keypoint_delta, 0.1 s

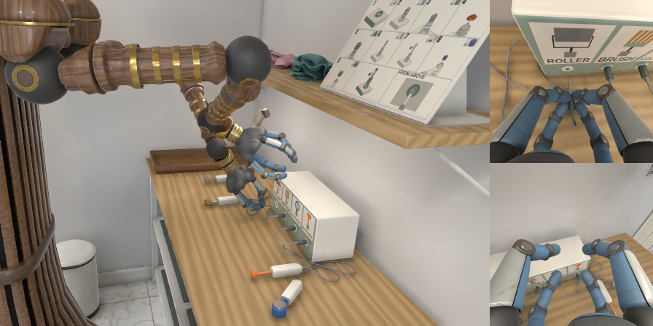R 159 442 1253, 89 45 -3, -35 63 -69, 65, tips 0 -42 179, 43 0 179, 0 42 179, -42 0 179. L 93 699 1482, 62 79 1, 66 -52 -54, 18, tips 0 18 176, 15 0 175, 3 -19 177, -20 3 177. Base. Camera 1559, 2 34 94, 100 -5 0

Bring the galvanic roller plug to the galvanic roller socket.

R500500500501497503498503497t500500500i499500500m500500500r500500500 L519498504488510511506494495i500500500m496505498r505497498 B500500500
